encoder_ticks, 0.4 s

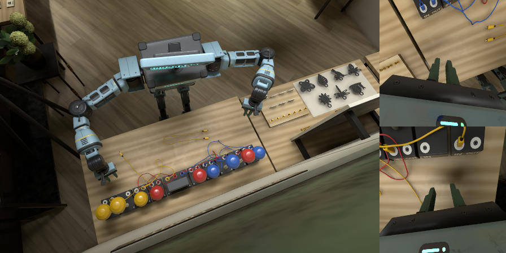R joints 113 71 -93 83 90 -68 -2, 561 -502 902, 27 7 -96, 26 -97 0, 36. L joints 126 86 -87 125 96 -89 8, 401 396 1004, 17 -9 -98, -52 -86 -1, 16. Torso joints 410. Base. Camera 813 -148 2208, -33 13 -94, 26 97 5
3338,2851,990,2998,3075,1273,2023,36,3482,3029,1054,3466,3136,1035,2137,16,410,0,0,2048

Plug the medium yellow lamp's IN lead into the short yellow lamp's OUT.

3363,2747,957,2981,3081,1004,2048,36,3481,3030,1054,3466,3136,1035,2136,16,410,0,0,2048
